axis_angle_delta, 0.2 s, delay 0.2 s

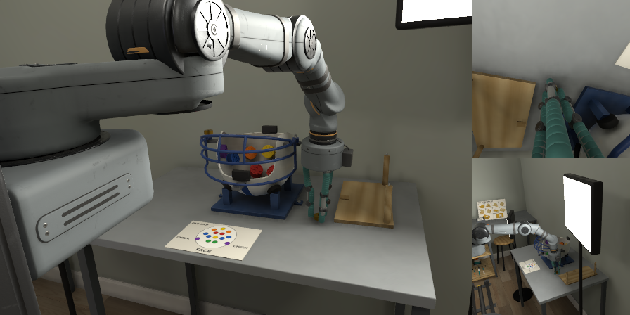R 652 -200 20, 6 5 -100, -86 51 -3, 24. Base. Camera -197 -344 437, 88 38 -29, 38 -92 -7

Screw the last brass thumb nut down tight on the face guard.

position: 0.1 -0.1 3.2; rotation: -0.11 -0.08 0.99 4.3; gripper: 1.2
